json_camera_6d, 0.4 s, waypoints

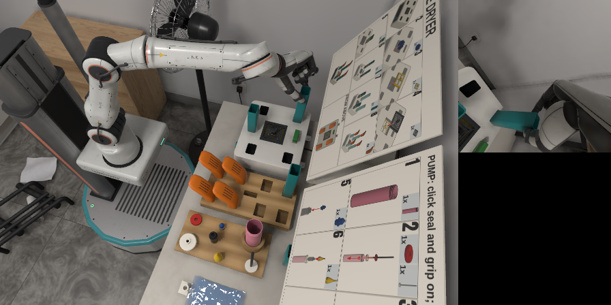R 245 -202 1013, 59 56 59, 32 -82 47, 21, tips 22 36 176, 22 93 178, 10 64 89, -14 60 80, -31 60 72. Base. Camera 979, -4 -50 -87
{"arm": {"position": [0.245, -0.202, 1.013], "rotation": [-0.744, 0.087, 0.663, 0.319, -0.825, 0.467], "gripper": 0.021, "thumb": [0.022, 0.036, 0.176], "index": [0.022, 0.093, 0.178], "middle": [0.010, 0.064, 0.089], "ring": [-0.014, 0.060, 0.080], "little": [-0.031, 0.060, 0.072]}, "base": [0.000, 0.000, 0.000]}

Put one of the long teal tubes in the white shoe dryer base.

{"arm": {"position": [0.245, -0.201, 1.014], "rotation": [-0.743, 0.087, 0.663, 0.320, -0.825, 0.466], "gripper": 0.017, "thumb": [0.022, 0.035, 0.176], "index": [0.022, 0.094, 0.178], "middle": [0.010, 0.063, 0.090], "ring": [-0.015, 0.061, 0.079], "little": [-0.031, 0.060, 0.072]}, "base": [0.000, 0.000, 0.000]}
